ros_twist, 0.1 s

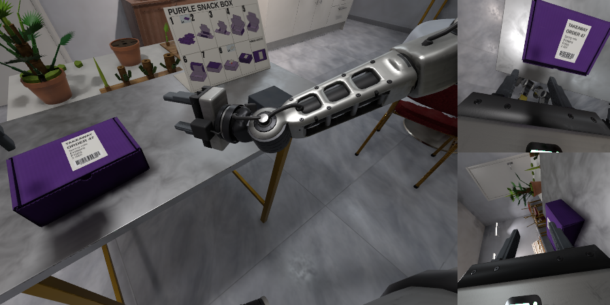R 491 -19 182, 72 67 -18, -13 -12 -98, 60. L 422 278 216, 10 4 -99, 40 -91 0, 60. Base. Camera 117 -23 436, 66 -20 -73, -28 -96 0

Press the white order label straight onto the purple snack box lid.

finished: true
